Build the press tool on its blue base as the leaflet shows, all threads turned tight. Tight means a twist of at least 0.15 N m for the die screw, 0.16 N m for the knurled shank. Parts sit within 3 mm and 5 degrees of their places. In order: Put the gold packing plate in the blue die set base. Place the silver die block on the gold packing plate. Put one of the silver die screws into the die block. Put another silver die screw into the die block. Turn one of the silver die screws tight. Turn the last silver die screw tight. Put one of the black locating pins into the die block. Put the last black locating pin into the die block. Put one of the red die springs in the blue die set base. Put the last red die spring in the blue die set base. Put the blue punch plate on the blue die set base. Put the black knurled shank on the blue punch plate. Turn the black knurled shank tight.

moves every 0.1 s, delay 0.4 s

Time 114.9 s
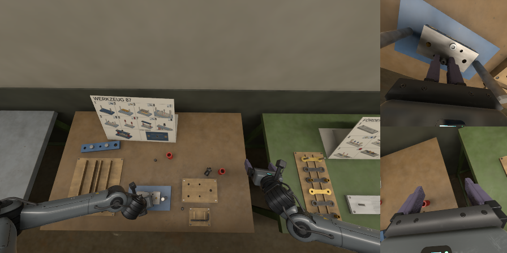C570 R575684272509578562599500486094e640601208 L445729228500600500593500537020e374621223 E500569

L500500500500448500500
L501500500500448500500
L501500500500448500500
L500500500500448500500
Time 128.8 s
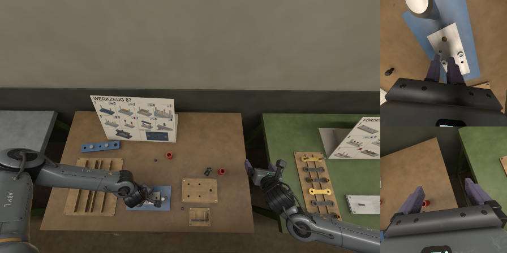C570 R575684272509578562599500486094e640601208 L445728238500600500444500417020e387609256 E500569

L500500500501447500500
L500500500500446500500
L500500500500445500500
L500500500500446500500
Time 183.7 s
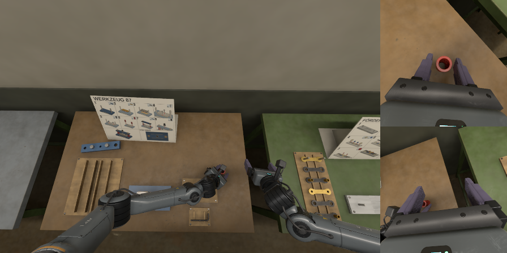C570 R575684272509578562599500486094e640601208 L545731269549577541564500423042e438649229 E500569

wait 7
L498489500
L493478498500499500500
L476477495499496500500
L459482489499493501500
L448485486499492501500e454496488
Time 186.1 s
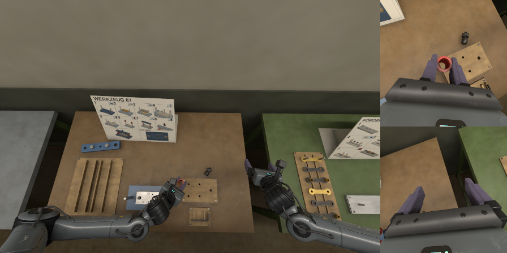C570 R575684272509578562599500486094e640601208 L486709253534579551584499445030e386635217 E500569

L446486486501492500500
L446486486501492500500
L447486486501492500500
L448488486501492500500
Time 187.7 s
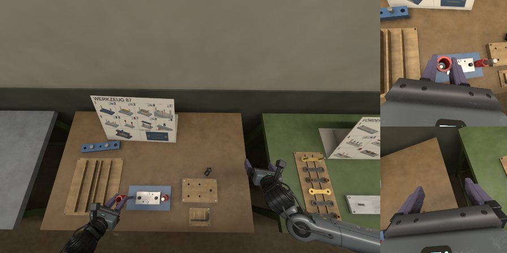C570 R575684272509578562599500486094e640601208 L423698236517576562596500473030e357594200 E500569

L501529500e509522505
L501532500
L500532500499499501500
L499528499
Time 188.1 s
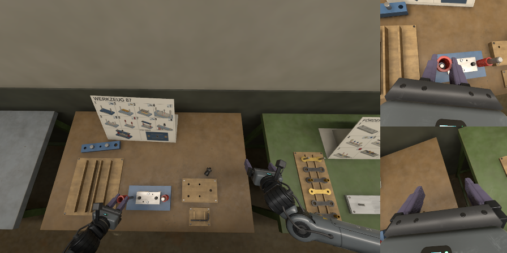C570 R575684272509578562599500486094e640601208 L422703235517576562596500473030e358598200 E500569

L500523499500500500500
L500517500
L500510500
L500504500
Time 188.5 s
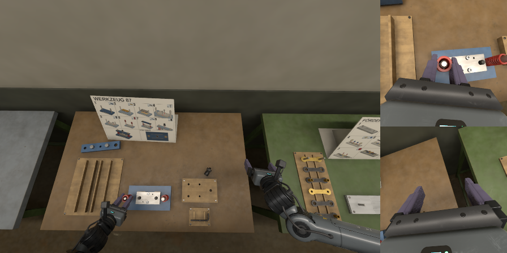C570 R575684272509578562599500485094e640601208 L423717236517577562597500474030e363608201 E500569

hold
hold
L500500500
hold
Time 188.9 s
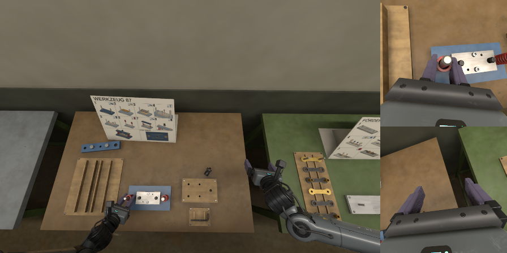C570 R575684272509578562599500485094e640601208 L423725235517577562597500474030e366614202 E500569

hold
hold
L500500500500500500512
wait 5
L500499500
L499492498499499500500
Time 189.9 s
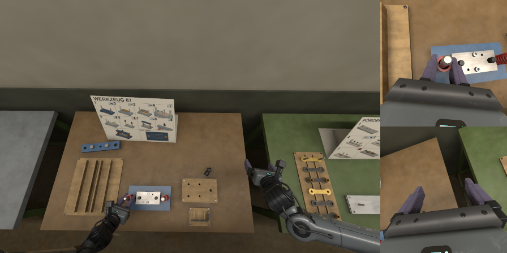C570 R575684272509578562599500486094e640601208 L423725235517577562597500474034e366614201 E500569

L497482497498498500500
L495480512494489497500
L493483532488478494508
L489489545486472494500
L482495549486470495516
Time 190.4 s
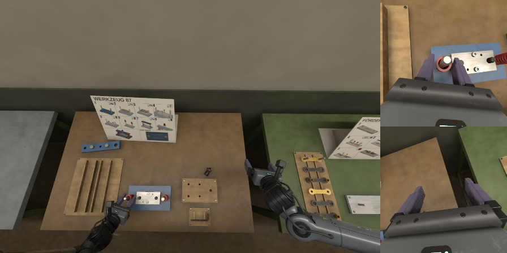C570 R575684272509578562599500486094e640601208 L423724235516577562597500474042e365613201 E500569

L478499546487470497500
L475500544490471498500
L473500542491471499505
L471501541492469500500
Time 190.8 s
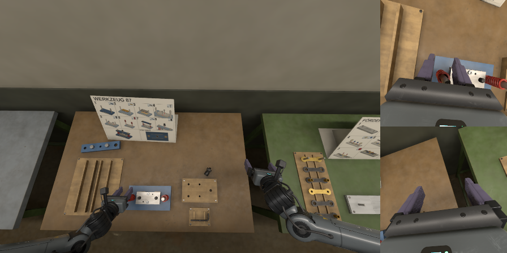C570 R575684272509578562599500486094e640601208 L419717247505585553600492504042e361604205 E500569

L467500542493467502503
L464501540494465504500
L461501540496464505500
L460502538498464507500e527524534
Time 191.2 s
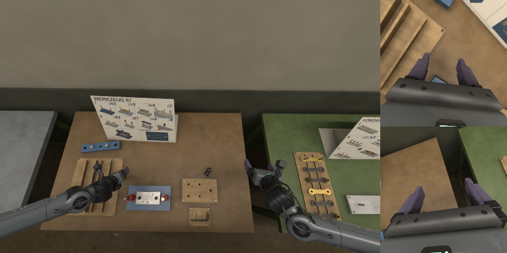C570 R575684272509578562599500486094e640601208 L408716267488592537587492548063e360602213 E500569

L458504535499465509500
L457508533501467510500
L457515525502471510500
L460523516502477509500
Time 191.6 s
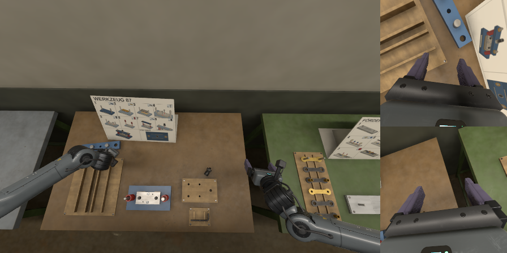C570 R575684272510578562599500485094e640601208 L392716285469593519552500586066e368611224 E500569

L468526508502485507500
L479524502501493504500
L488518500
L495509500501500500500
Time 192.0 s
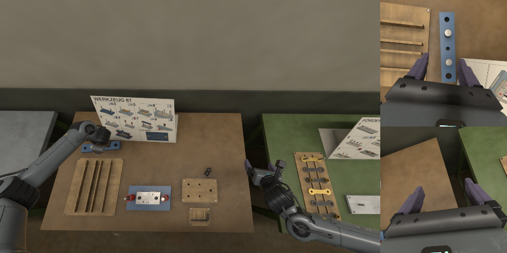C570 R575684272510578562599500485094e640602208 L373720300451587500504502600066e381619239 E500569

L499503500501500500500
hold
hold
hold
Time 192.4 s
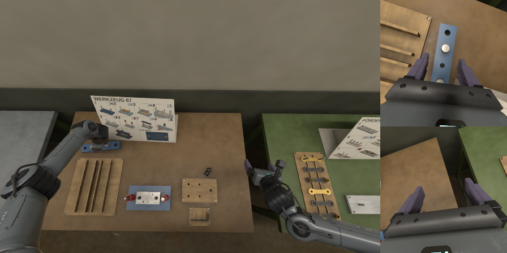C570 R575685272509578562599500485094e640602208 L362729302446584493489501599066e390623246 E500569

L496507499
L492514498499500500500
L492515498
L492514499
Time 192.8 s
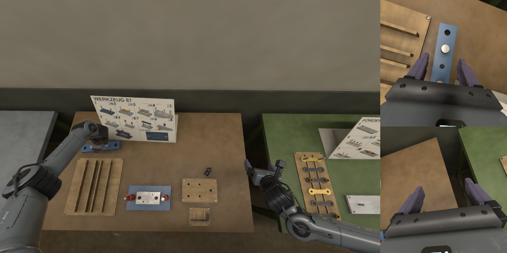C570 R575684272509578562599500486094e640601208 L362730302446584494489500599066e390623246 E500569

L492512499
L494510499
L496506500
hold
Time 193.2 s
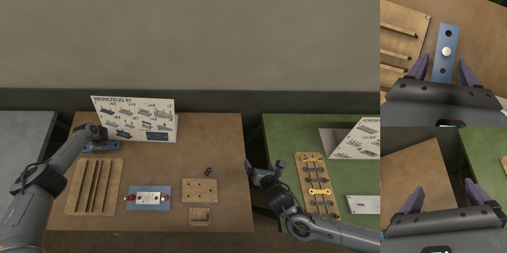C570 R575684272510578562599500485094e640601208 L360734301446584493489501599066e393625247 E500569

hold
hold
L501500500500500500460
L500500500500500500460
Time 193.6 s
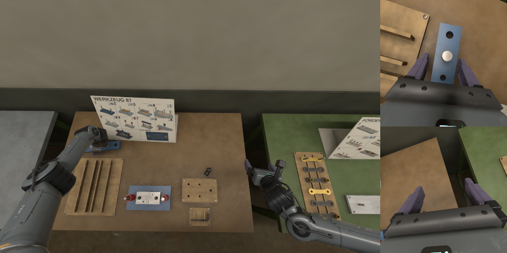C570 R575684272509578562599500485094e640601208 L357739301446584493489501599066e398627249 E500569

L500500500500500500460
hold
L500500500500500500460
L500500499500500500460
L500500499499500500490
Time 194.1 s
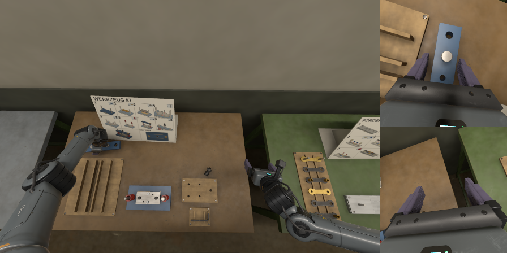C570 R575684272509578562599500486094e640601208 L357739301446584493489501599066e398627249 E500569

L500500499499500500490
L500500499500500500490
hold
hold
